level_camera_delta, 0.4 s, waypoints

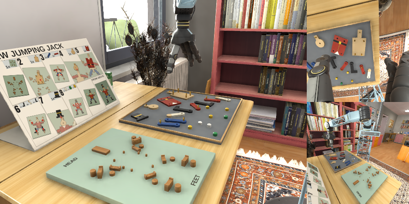R 133 253 1177, -1 100 0, 65 1 76, 152, tips 0 -93 176, 30 122 159, 0 90 178, -30 122 159. Base. Camera 421, 0 35 94, 100 1 0

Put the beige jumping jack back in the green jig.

R500560500t500500500i500503497m500500500r500503497 B500500500
